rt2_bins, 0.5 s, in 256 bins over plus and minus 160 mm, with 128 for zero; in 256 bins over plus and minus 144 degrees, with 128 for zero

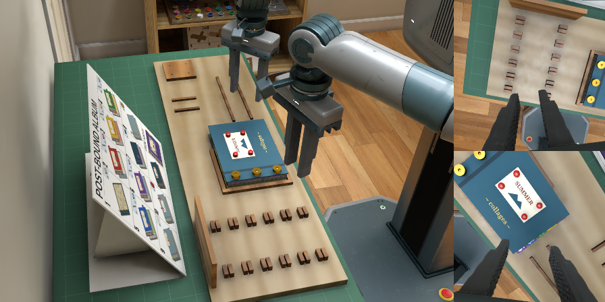R 548 -92 157, 1 1 -100, 64 -76 0, 60. L 584 273 245, 0 0 -100, 25 -97 0, 29. Base. Camera 959 926 924, -25 -71 -66, -95 31 3

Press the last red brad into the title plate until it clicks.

0 125 115 136 128 128 128 135 128 128 128 128 128 128 198 128 128 128
